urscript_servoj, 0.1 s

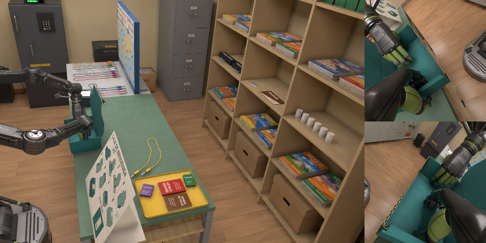R joints 74 24 -87 67 110 -58 -60, 533 -39 867, 1 1 -100, -3 100 1, 66, tips 18 5 124, 21 87 125, 4 85 125, -12 87 121, -27 90 109. L joints 74 34 -82 78 -85 70 133, 515 140 878, -3 23 -97, -6 97 23, 33, tips 15 -33 123, 21 -81 126, 4 -82 125, -12 -79 121, -28 -83 109. Torso joints 430. Base. Camera 480 -1515 1899, 35 78 -52, 93 -36 7
servoj([1.2964, 0.4146, -1.5171, 1.1637, 1.9228, -1.0202, -1.0497]) # right
rq_move(80) # right
set_thumb([0.018, 0.005, 0.124]) # right
set_index([0.021, 0.087, 0.125]) # right
set_middle([0.004, 0.085, 0.125]) # right
set_ring([-0.012, 0.087, 0.121]) # right
set_little([-0.027, 0.090, 0.109]) # right
servoj([1.2896, 0.6004, -1.4271, 1.3565, -1.4826, 1.2241, 2.3219]) # left
rq_move(168) # left
set_thumb([0.015, -0.033, 0.123]) # left
set_index([0.021, -0.081, 0.126]) # left
set_middle([0.004, -0.082, 0.125]) # left
set_ring([-0.012, -0.079, 0.121]) # left
set_little([-0.028, -0.083, 0.109]) # left
set_torso([0.430])
set_base([0.000, 0.000, 0.0000])

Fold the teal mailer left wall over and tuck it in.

servoj([1.2701, 0.4115, -1.5153, 1.1413, 1.9281, -1.0129, -1.0839]) # right
rq_move(84) # right
set_thumb([0.015, 0.007, 0.124]) # right
set_index([0.021, 0.086, 0.125]) # right
set_middle([0.004, 0.087, 0.126]) # right
set_ring([-0.013, 0.088, 0.121]) # right
servoj([1.2839, 0.6007, -1.4196, 1.3453, -1.4728, 1.2217, 2.3063]) # left
rq_move(178) # left
set_thumb([0.016, -0.033, 0.123]) # left
set_index([0.020, -0.075, 0.125]) # left
set_middle([0.004, -0.080, 0.125]) # left
